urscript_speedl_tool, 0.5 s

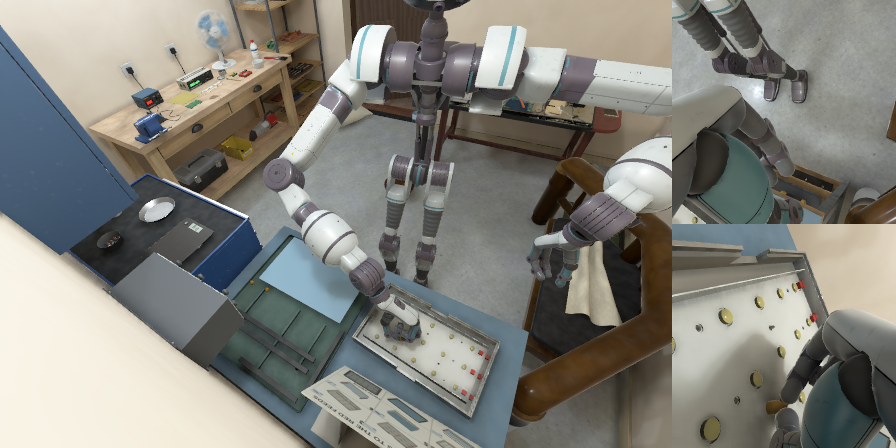R 103 971 357, -11 87 -48, 95 -5 -31, 0, tips 23 43 134, 27 70 136, 9 56 79. L 531 788 452, 7 89 -45, 28 -45 -84, 25, tips 22 -36 153, 30 -81 154, 6 -81 155. Base. Camera 992, -8 74 67, 99 10 0

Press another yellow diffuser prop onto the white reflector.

speedl(in_tool([0.001, 0.000, 0.001, 0.00, 0.00, 0.00]), a=5) # right
rq_move(242) # right
set_thumb([0.002, -0.007, -0.002]) # right
set_index([-0.002, 0.012, -0.002]) # right
set_middle([0.000, -0.002, 0.024]) # right
speedl(in_tool([0.000, 0.000, 0.000, 0.00, 0.00, 0.00]), a=5) # left
rq_move(202) # left
set_thumb([0.000, 0.000, 0.000]) # left
set_index([0.000, 0.000, 0.000]) # left
set_middle([0.000, 0.000, 0.000]) # left
set_base([0.000, 0.000, 0.000])
